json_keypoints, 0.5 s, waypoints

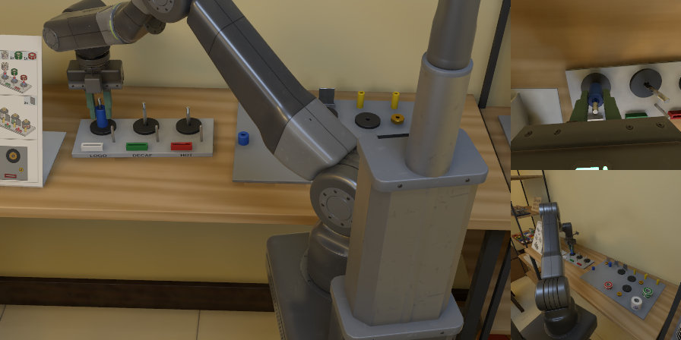R 578 432 55, 0 0 -100, -11 -99 0, 22. Base. Camera -807 298 975, 77 -12 -62, -14 -99 1
{"arm": {"points": [577.1, 431.5, 175.4, 579.9, 452.9, 55.4, 575.3, 410.7, 55.3]}, "base": [0.0, 0.0, 0.000]}

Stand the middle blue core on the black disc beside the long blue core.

{"arm": {"points": [577.1, 430.7, 175.1, 580.7, 461.2, 55.2, 574.2, 401.2, 54.9]}, "base": [-0.1, 0.2, 0.000]}
